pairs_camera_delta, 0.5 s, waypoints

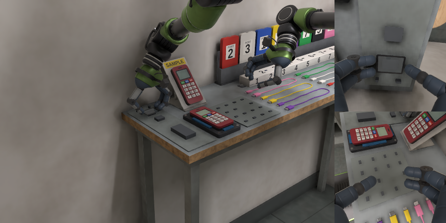R 266 -90 1233, -68 71 17, -37 -54 76, 44, tips 0 -31 129, 12 30 131, -12 30 131. L -53 0 1241, 2 91 42, -80 26 -53, 46, tips 0 32 129, 12 -31 131, -12 -31 131. Base. Camera 534, -3 -90 -42

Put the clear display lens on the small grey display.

R: position x=+0 y=+0 z=+0 grip=-1 thumb thumb_x=+0 thumb_y=+0 thumb_z=+1 index index_x=+0 index_y=+0 index_z=+0 middle middle_x=+0 middle_y=+0 middle_z=+0 | L: position x=+0 y=+2 z=+1 rotation rx=+0.1 ry=+0.0 rz=+0.0 grip=-10 thumb thumb_x=+0 thumb_y=-6 thumb_z=+0 index index_x=+0 index_y=+6 index_z=+0 middle middle_x=+0 middle_y=+6 middle_z=+0
